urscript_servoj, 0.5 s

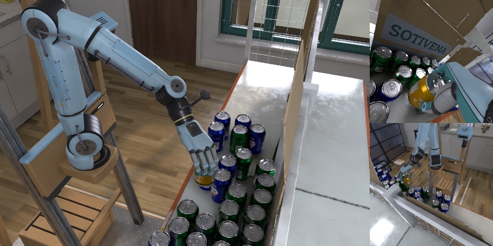R joints -38 -7 -28 133 110 -36 -83, 680 -95 205, 16 -11 -98, 80 -56 19, 59, tips 15 10 125, 21 85 125, 3 83 125, -12 78 121, -28 80 109. Torso joints 591. Camera 870 -748 901, -28 73 -62, 93 36 0
servoj([-0.6595, -0.1269, -0.4956, 2.3128, 1.9138, -0.6366, -1.4521])
rq_move(99)
set_thumb([0.015, 0.010, 0.125])
set_index([0.021, 0.085, 0.125])
set_middle([0.003, 0.083, 0.125])
set_ring([-0.012, 0.078, 0.121])
set_little([-0.028, 0.080, 0.109])
set_torso([0.591])

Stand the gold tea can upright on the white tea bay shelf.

servoj([-0.7191, -0.1130, -0.4101, 2.2957, 1.9611, -0.7169, -1.4082])
rq_move(138)
set_thumb([0.017, 0.040, 0.120])
set_index([0.020, 0.067, 0.124])
set_middle([0.004, 0.072, 0.123])
set_ring([-0.012, 0.077, 0.121])
